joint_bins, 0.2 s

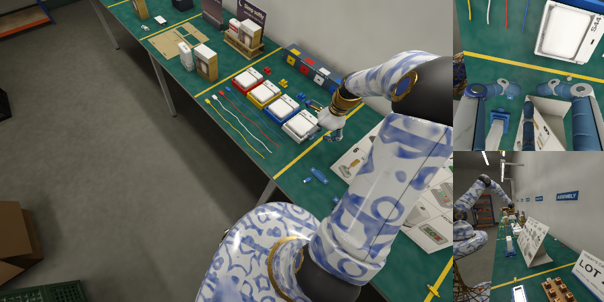R joints -3 36 4 100 -4 45 51, 532 45 135, -1 -1 -100, 73 -68 0, 28, tips 0 -22 133, 19 11 133, -19 11 133. Torso joints 582. Base. Camera -2 180 788, 42 21 -88, 44 -90 0

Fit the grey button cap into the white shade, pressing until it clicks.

137 155 127 92 129 138 118 50 128 128 128 128 128 128 128 128 128 128 128 128 128
